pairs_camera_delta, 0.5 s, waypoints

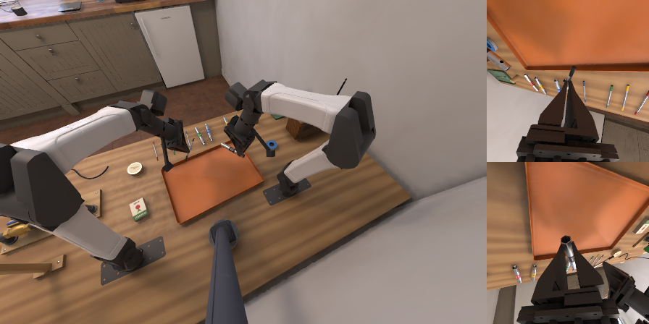R -9 -35 629, -40 53 75, -56 51 -65, 16. L -226 -44 648, 34 18 92, -94 15 32, 5. Camera 630, 0 -52 -85

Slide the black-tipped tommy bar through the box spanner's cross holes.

R: position x=+0 y=+0 z=+0 grip=-10 | L: position x=+59 y=+60 z=-49 rotation rx=+0.0 ry=+27.2 rz=+13.5 grip=-5
